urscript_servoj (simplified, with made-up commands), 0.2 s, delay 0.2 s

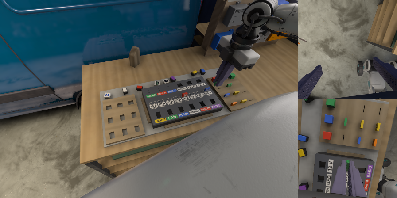R joints 79 93 -80 114 -90 89 -57, 340 -467 105, 0 -1 -100, -98 21 0, 6. L joints 122 79 -94 111 -73 114 -133, 349 400 276, 0 0 -100, 20 -98 0, 128. Torso joints 286. Base. Head -28 53. Camera 135 -35 505, 53 -28 -80, -47 -88 0
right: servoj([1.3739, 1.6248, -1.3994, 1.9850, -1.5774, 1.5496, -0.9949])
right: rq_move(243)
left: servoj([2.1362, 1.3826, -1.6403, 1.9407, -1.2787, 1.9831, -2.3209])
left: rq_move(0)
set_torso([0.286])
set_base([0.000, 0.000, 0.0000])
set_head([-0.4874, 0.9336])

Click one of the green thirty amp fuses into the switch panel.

right: servoj([1.3286, 1.4843, -1.4018, 2.0278, -1.6227, 1.5166, -0.8133])
right: rq_move(255)
set_base([0.000, 0.000, -0.0003])
set_head([-0.4885, 0.9331])
